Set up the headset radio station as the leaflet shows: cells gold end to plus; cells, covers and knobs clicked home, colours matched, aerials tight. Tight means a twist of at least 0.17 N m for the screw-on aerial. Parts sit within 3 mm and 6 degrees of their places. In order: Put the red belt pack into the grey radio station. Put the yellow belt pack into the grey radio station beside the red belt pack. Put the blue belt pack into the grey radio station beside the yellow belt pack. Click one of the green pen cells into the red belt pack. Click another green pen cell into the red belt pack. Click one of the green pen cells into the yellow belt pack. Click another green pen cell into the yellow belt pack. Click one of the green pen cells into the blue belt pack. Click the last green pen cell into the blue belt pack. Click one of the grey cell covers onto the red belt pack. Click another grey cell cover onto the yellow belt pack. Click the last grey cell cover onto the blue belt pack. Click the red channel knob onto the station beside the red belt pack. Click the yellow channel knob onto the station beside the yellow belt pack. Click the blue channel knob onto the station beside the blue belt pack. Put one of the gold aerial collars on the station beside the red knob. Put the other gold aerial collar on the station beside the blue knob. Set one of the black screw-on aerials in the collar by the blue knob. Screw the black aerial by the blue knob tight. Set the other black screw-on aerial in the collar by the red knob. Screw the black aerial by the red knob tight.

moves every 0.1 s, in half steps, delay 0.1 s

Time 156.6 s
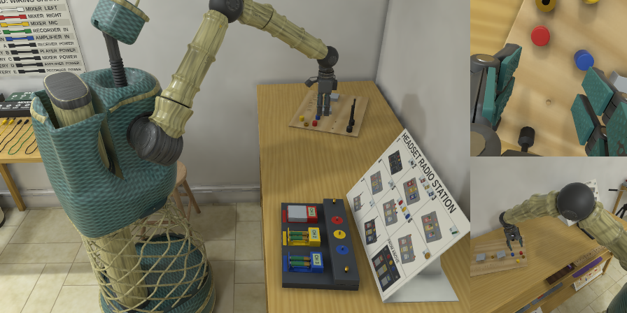C535 R589704635500600499518501598062e492588599

R530516591503502499500e530556536
R523520576e527550529
R518524549e528536511
R512524528e529520494
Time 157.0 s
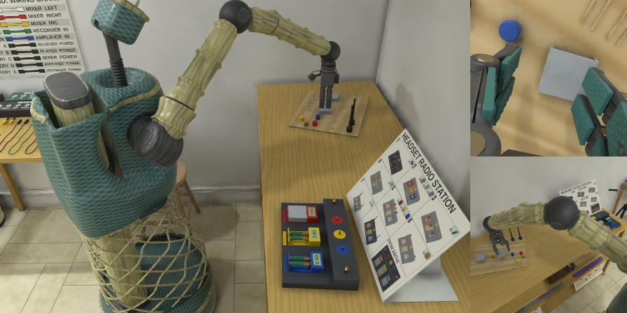C535 R595708654500600499519501598062e498599605

R507514511e520508489
R502504504
hold
hold
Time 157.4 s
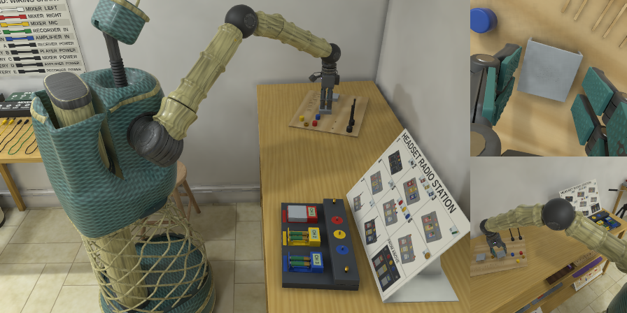C535 R596711656500600500519500598062e501600604

R500500500
hold
R498508499
R498526499
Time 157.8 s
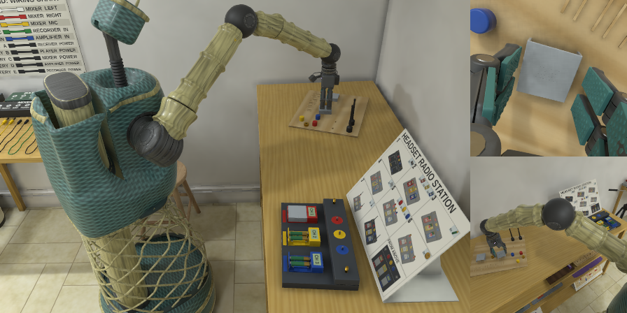C535 R596711656500600500519500598062e501600604

R498532499
R500526500
R500512500
hold
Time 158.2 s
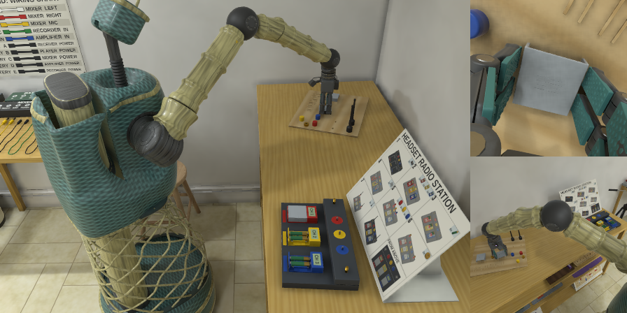C535 R596717656500600500519500598062e502603605

hold
R500500500500500500485
hold
hold
hold
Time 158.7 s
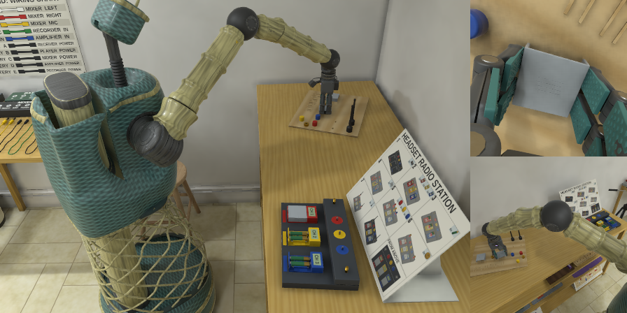C535 R596717656500600500519500598056e503603605

hold
hold
R498484499
R498468496
R493454480
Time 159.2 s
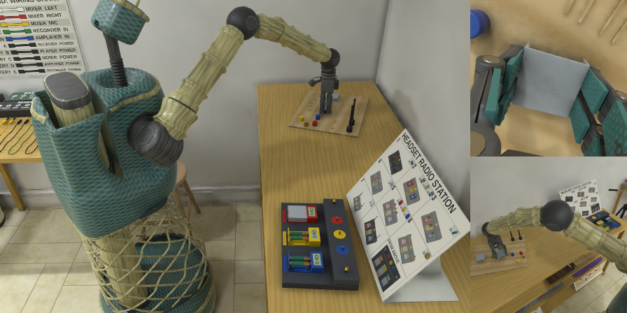C535 R596714656500600500519500598055e502601604

R485454457
R477460427
R470470404499498502500
R467480389
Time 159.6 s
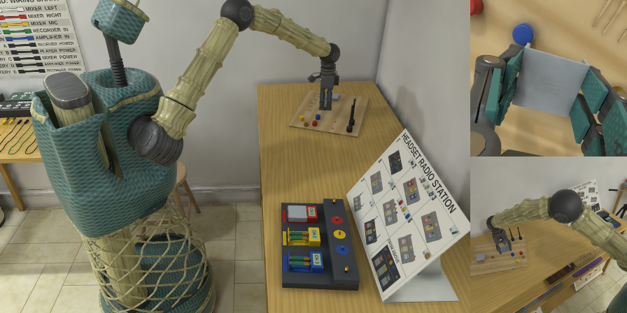C535 R591706641500600501519499598055e497589596

R465490381
R462494377497498501500
R461494376
R461496376500498500500
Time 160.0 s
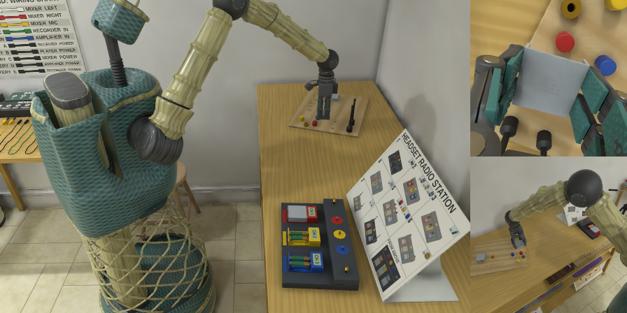C535 R584704615501600500518500598055e492576581

R462496377500498500500
R462496377
R462496377497498501500
R462496377
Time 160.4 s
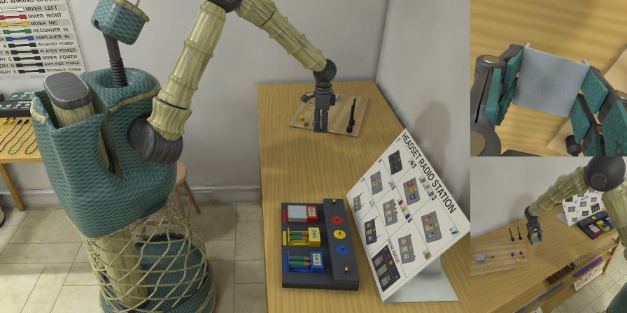C535 R576703588501600501516499599055e488566565

R464496378497498501500
R462496377
R462496377499498502500
R462496377
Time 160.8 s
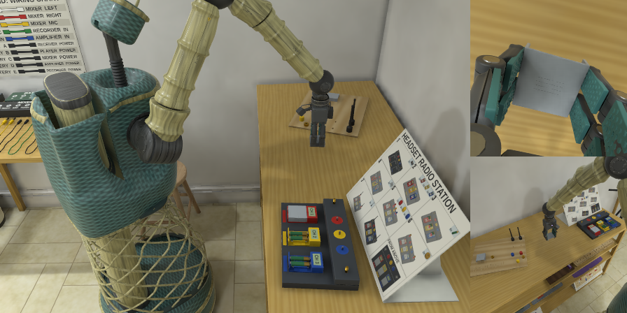C535 R568703561501600501515499599055e484559548

R463496375497498501500
R464496378497498501500
R463494380498498499500
R462494377498498499500
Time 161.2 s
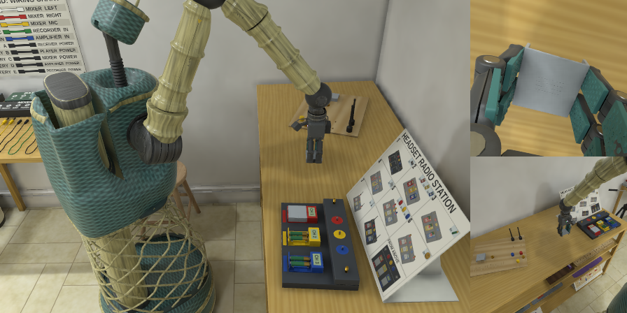C535 R560702535501600501513499599055e479555531

R462496377
R464496378497498501500e476492449
R465496376e482494487
R462496377e492496518
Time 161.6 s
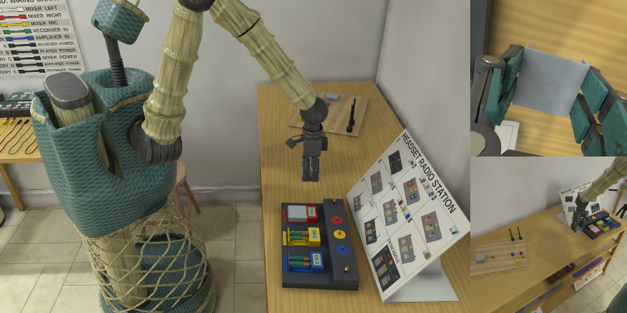C535 R552702508501600501512499599055e473553519

R462496377497498501500e503500532
R465494376e515504534
R465496376e526508531
R466498379e538514526
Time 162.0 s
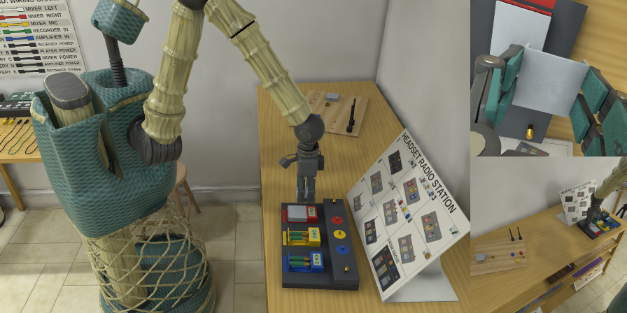C535 R545701482501600501511498599055e475553522

R467500384497498501500e549520523
R473506399e554522515
R476514417e553522505
R483520442e547522502
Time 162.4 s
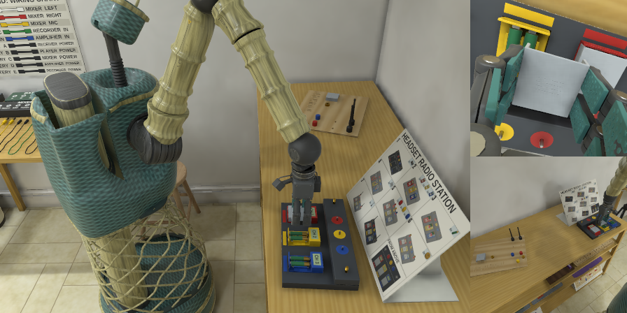C535 R538703460501600501510499600055e485558523

R492522465e534518494
R497514485e517510494
R499504495e505502499
Re501500503
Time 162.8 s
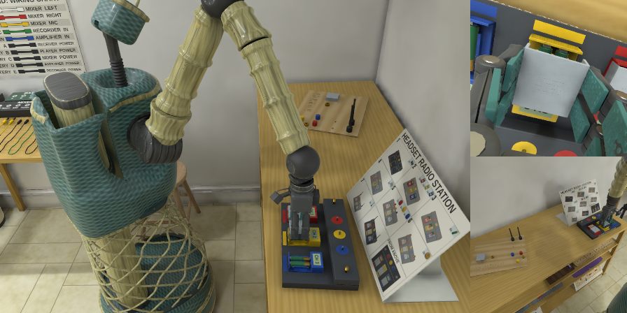C535 R537706455501600500510500600055e489560522

hold
R500500500
R497510501
R497518501
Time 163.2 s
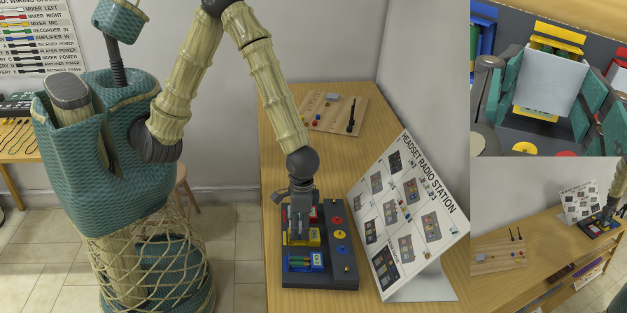C535 R537707455501600500510500600055e490560521

R499514502
R500506500
R502500501
R504500500
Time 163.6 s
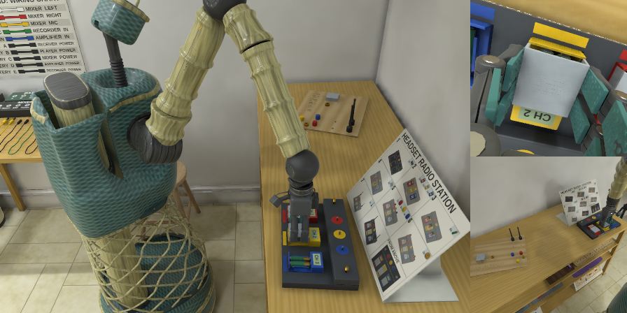C535 R537709455501600500510500600055e491561520

R504504500
R500506500
R499510502
R499516502
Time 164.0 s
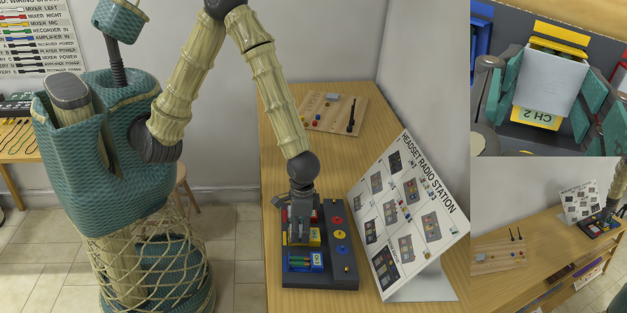C535 R537711455500600500510500600055e492562519

R497522501
R497522501
R497514501
R497514501501500498500
